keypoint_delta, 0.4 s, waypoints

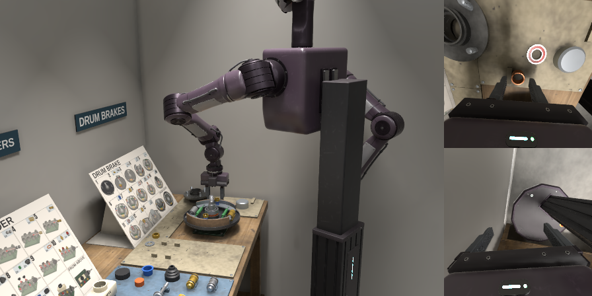R 447 775 1501, 1 100 1, 3 1 -100, 110. L -40 602 1542, 0 100 0, 97 0 -24, 47. Base. Camera 1502, 0 24 97, 100 2 0

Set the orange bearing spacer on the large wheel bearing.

R500500500500500500500500500 L501521500500500501500500501 B500500500
